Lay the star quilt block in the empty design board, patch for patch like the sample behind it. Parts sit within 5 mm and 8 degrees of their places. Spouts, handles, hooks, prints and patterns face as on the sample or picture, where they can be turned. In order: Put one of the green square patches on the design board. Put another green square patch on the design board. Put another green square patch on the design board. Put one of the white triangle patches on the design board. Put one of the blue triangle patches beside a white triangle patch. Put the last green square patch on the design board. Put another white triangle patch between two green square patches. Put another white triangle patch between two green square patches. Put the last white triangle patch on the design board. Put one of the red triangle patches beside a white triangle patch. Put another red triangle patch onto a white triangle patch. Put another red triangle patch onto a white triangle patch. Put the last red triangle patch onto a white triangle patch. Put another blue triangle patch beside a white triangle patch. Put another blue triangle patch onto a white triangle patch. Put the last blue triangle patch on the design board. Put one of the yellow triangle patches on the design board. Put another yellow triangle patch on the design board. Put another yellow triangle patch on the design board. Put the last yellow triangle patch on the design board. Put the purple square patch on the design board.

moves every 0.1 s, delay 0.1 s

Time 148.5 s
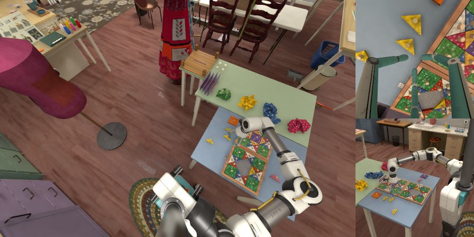C564 R611746324500600500585500447038t500475699i522512700m478513700e628655237

R488512520500488500500
R493510509
R497507502
R499503500
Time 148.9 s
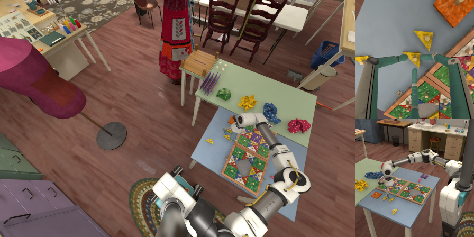C564 R606750333500600499593500463038t500475699i522512700m478513700e623656246

hold
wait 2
R498507499t500505500i495497500m505497500
R498513499t500511500i490494500m510494500
R498515499t500512500i489494500m511494500
